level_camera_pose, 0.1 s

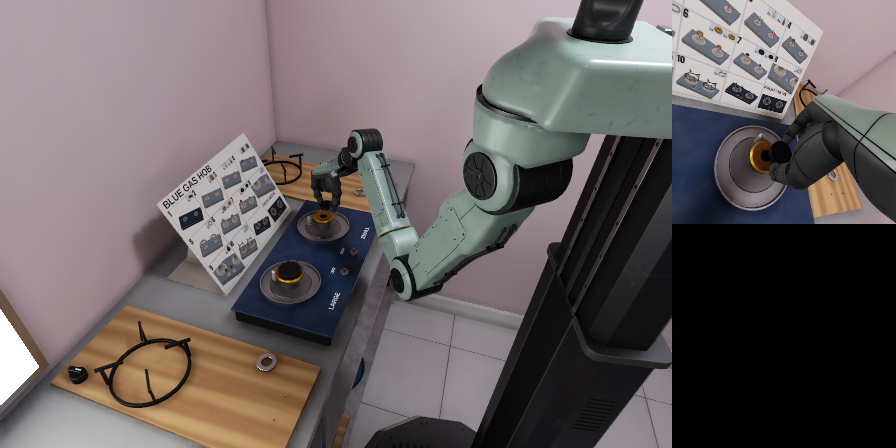R -19 719 1045, 0 100 -1, -67 1 75, 20, tips 20 30 148, 20 85 149, 8 54 76, -13 52 67. Base. Camera 865, 1 61 80, 100 -1 0
R495680511500600499433501575020t500500500i500500500m500500500r500500500 B500500500

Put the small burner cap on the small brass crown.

R494682510500600500433500575005t501516496i502484496m500499501
